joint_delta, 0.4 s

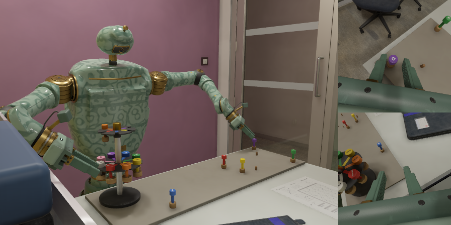R joints 81 49 -52 59 -92 93 -96, 657 -316 191, 27 76 -60, 94 -34 0, 36. L joints 75 101 -90 118 43 -56 -77, 445 587 85, 57 43 -70, 61 -80 0, 32. Torso joints 221. Base. Camera 1327 -560 458, -80 58 -18, 59 81 -1

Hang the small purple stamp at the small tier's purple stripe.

L492472493460484516507500 B500500500
